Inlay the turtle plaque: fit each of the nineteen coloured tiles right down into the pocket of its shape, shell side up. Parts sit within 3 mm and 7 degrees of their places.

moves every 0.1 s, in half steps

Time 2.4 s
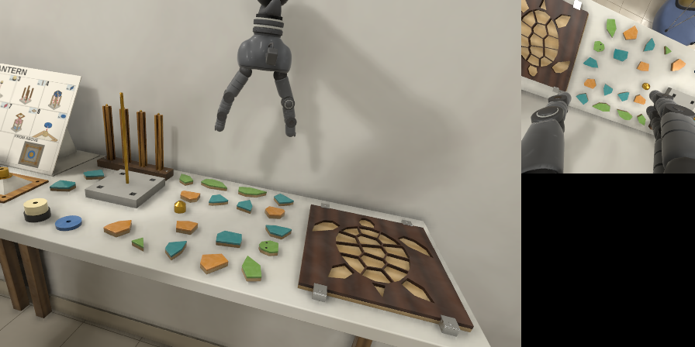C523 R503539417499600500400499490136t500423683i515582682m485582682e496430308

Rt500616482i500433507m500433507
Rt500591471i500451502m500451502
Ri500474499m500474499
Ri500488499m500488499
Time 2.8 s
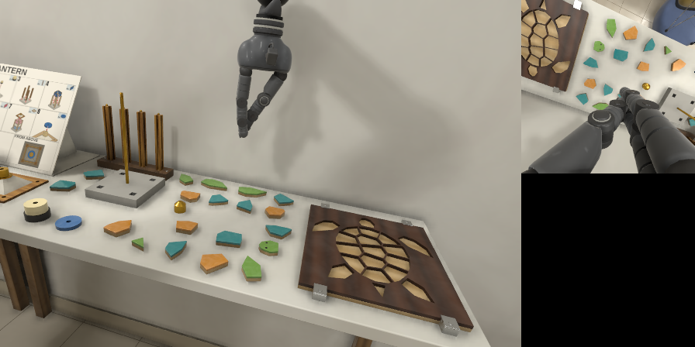C523 R503539417499600500400499490000t500524675i515530691m485530691e496430308

Rt500519487i500487499m500487499
Rt500518487i500487499m500487499
R500502504500506504500i500487499m500487499e496498515
R503512512500514509500t500519485i500488499m500488499e490494525
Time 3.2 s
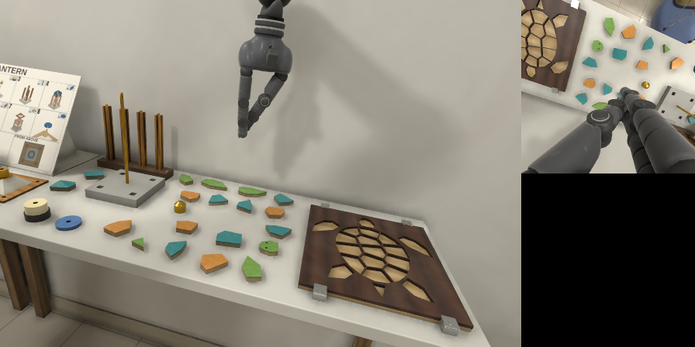C523 R503539418497600500400497493000t500523675i515531692m485531692e495430308

R509522522500528509500t500519485i500489499m500489499e501514533
R511532532501540511500t500520484e516542532
R513540540503554512500t500521483e530564530
R515548544504566509500t500520483
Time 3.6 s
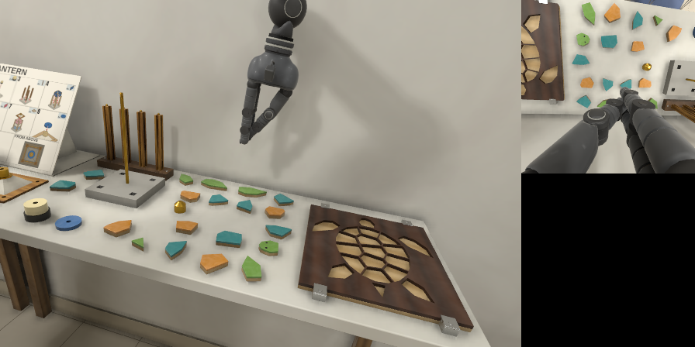C523 R506548426489599503404489527000t500523675i515531692m485531692e497436314

R513550545506574508500t500520483
R509552542507578510500i500490499m500490499
R509552540509580509500t500519484
R509552540510580506500t500520483
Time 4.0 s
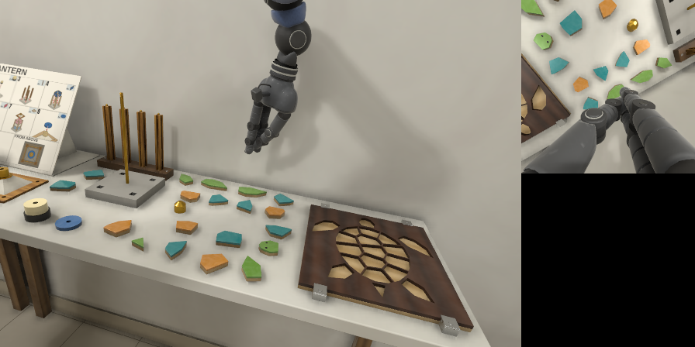C523 R509560435487598514435481574000t500523674i515530692m485530692e505453315

R508554539512580505500i500491499m500491499
R507556537512580503500t500518484
R506560535514576502500t500521481i500492499m500492499
R506558535513572500500t500518483
